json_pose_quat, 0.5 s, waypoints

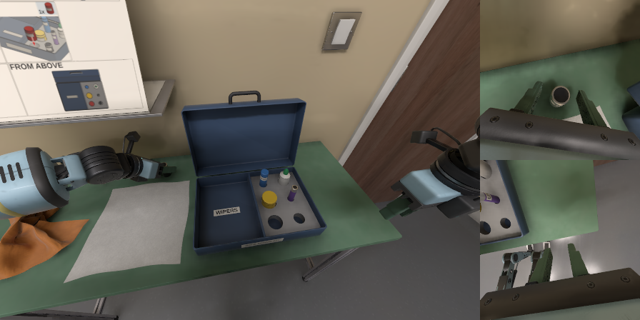R 385 -327 147, 8 2 -100, 18 -98 -1, 29. L 616 273 39, 65 -26 -71, -36 -93 1, 63. Base. Head 0 44. Camera 218 0 458, 72 0 -69, 0 -100 0
{"right": {"position": [0.385, -0.327, 0.147], "rotation": [0.007, -0.995, -0.089, -0.040], "gripper": 0.029}, "left": {"position": [0.616, 0.273, 0.039], "rotation": [0.075, 0.910, -0.167, 0.371], "gripper": 0.063}, "base": [0.000, 0.000, 0.000], "head": [0.002, 0.768]}

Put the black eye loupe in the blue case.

{"left": {"position": [0.615, 0.273, 0.039], "rotation": [0.077, 0.909, -0.166, 0.375], "gripper": 0.022}}
